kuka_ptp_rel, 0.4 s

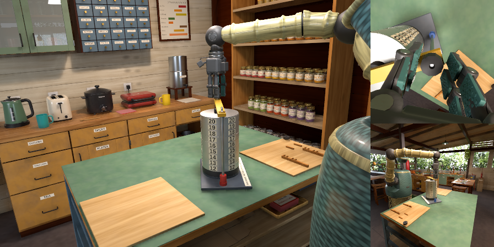R joints 137 16 52 75 -41 -86 13, 806 -30 326, 0 1 -100, 48 -88 0, 41. Torso joints 536. Camera -212 561 529, 88 -38 -27, -41 -91 -6

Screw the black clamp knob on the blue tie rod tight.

PTP_REL {A1 -4.59, A2 2.77, A3 8.53, A4 -0.08, A5 -6.89, A6 -4.12, A7 -42.35}
